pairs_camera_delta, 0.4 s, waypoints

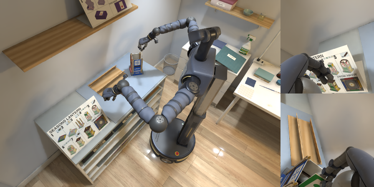R 15 -423 1718, -16 55 82, -97 8 -24, 0, tips 15 40 123, 23 51 125, 6 51 125, -10 43 56, -22 42 51. L -206 36 1234, -4 60 80, 97 23 -12, 25, tips 15 -27 125, 24 -66 126, 6 -67 125, -10 -40 66, -22 -39 60. Base. Camera 1415, 4 -61 -79

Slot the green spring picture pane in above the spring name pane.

R: position x=+0 y=+7 z=+7 rotation rx=-0.1 ry=+0.0 rz=-0.1 thumb thumb_x=+6 thumb_y=+38 thumb_z=-23 index index_x=-5 index_y=-19 index_z=-10 middle middle_x=-2 middle_y=-20 middle_z=-13 ring ring_x=+0 ring_y=+0 ring_z=+0 little little_x=+1 little_y=+0 little_z=+0 | L: position x=+0 y=+0 z=+0 grip=-1 index index_x=+1 index_y=+0 index_z=+0 middle middle_x=+0 middle_y=+0 middle_z=+0 ring ring_x=+0 ring_y=+0 ring_z=+0 little little_x=+0 little_y=+0 little_z=+0
